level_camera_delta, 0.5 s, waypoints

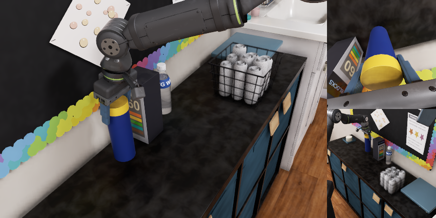R -155 476 654, -17 98 12, -57 0 -82, 66. Camera 664, -3 59 81, 100 6 0

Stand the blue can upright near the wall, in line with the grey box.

R472532510500499500499
